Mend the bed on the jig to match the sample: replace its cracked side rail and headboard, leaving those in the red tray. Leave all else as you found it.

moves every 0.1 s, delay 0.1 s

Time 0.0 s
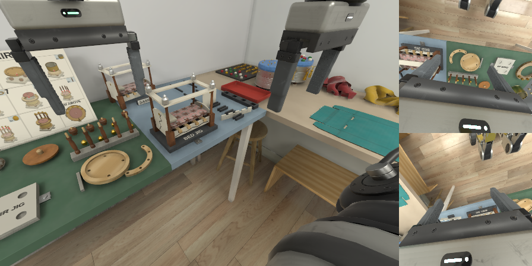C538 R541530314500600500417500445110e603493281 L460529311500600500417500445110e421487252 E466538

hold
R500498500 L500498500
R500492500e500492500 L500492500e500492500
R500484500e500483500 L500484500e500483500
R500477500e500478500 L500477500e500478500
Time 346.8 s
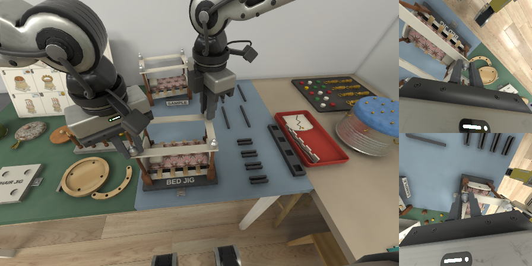C549 R505569327500600500542500409017e564486299 L464569299500600500413500451017e395504280 E494549

R500500500500534500500 L500500500500534500500
R500500500500529500500 L500500500500529500500e500502501
R500500500500524500500 L500500500500524500500
R500500500500514500500 L501500500500515500500
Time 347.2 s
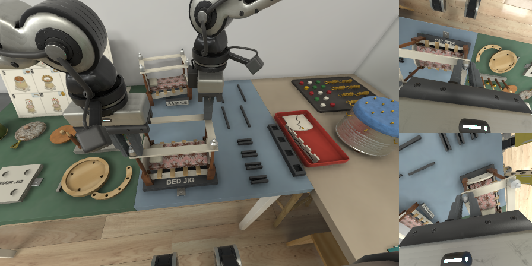C549 R504569327500600500492500400016e561482297 L464569299500600500400500501017e395506281 E494549

R500500500500506500500
hold
hold
R500500500500500500514 L500500500500501500513
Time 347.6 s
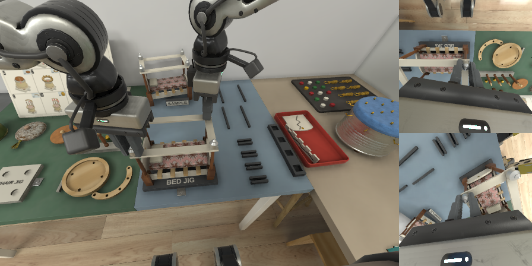C549 R505569327500600500479500402016e560481296 L464569299500600500401500513017e395506281 E494549

hold
hold
hold
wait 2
R500494500 L500494500
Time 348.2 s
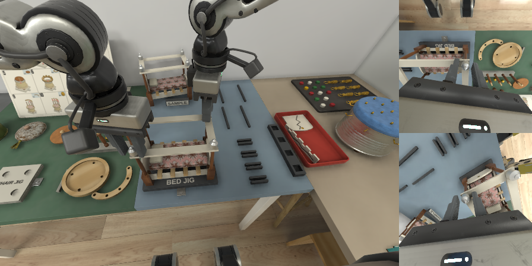C549 R504569327500600500479500402030e560481296 L464569299500600500401500514030e395506281 E494549

R500487500 L500486500
R501477499 L498475498
R505471497500500500505 L494468495500500500510
R515473492 L484470485
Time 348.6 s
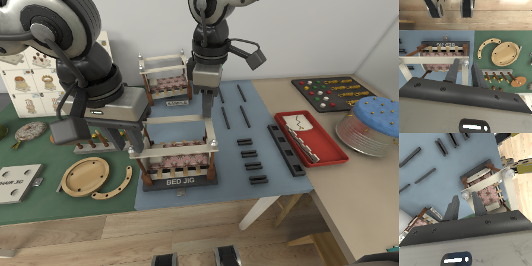C549 R505564327500600500480500402030e561479294 L464563298500600500401500514030e394504279 E494549

R525479487499500500507 L474476476500500500508e476494469
R534483482 L469481472e473498463
R540485479500500500506 L470484473500500500503
R540488480 L478489480
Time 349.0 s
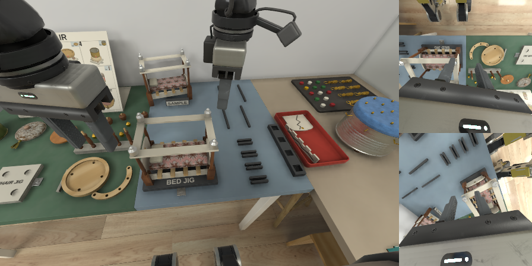C549 R515554322500600500479500402042e573475286 L454552290500600500401500514047e385501267 E494549

R534490483 L486493487
R524493489e526506487
R515495493e518508495 L498500499
R507498497e509504499
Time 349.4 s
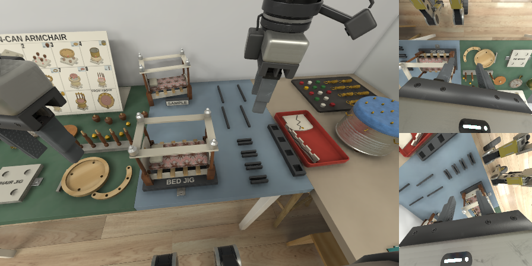C549 R529549314499600500479500402048e588475277 L447548283500600501401500514050e379503259 E494549

Re502501500
L500500500
hold
hold
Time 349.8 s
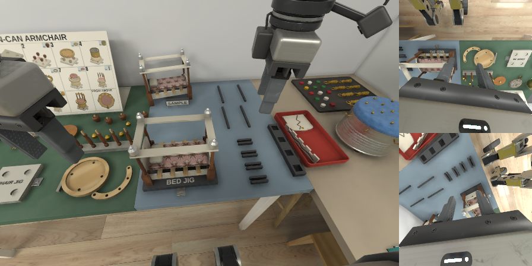C549 R531548313500600500480500402048e590476277 L447549283500600500401500514050e379503259 E494549

hold
hold
hold
hold
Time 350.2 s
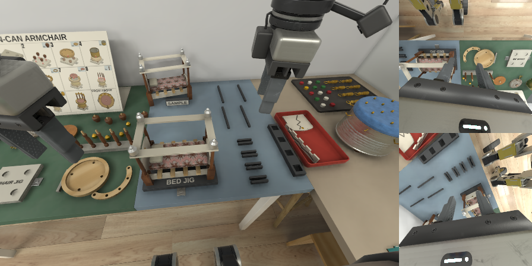C549 R531548314500600500479500402048e590476277 L447548283500600500401500514050e379503259 E494549

hold
hold
hold
hold
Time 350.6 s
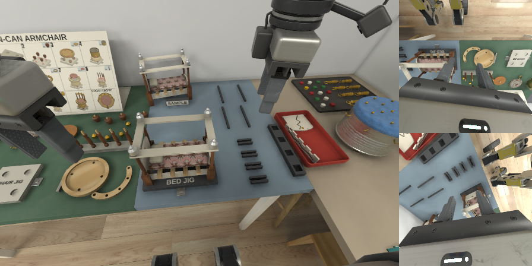C549 R531548314500600500479500402048e590476277 L447548284500600500401500514050e379503259 E494549

done
